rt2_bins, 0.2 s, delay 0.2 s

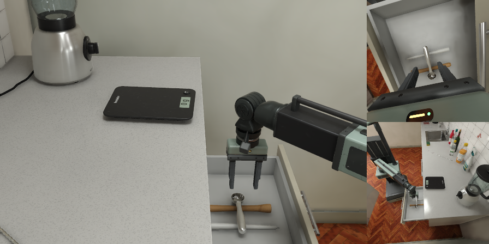R 604 363 636, -3 1 -100, 24 97 0, 60. Camera -339 771 1418, 85 -20 -49, -23 -97 1

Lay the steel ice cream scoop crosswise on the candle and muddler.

1 128 128 128 128 128 128 117
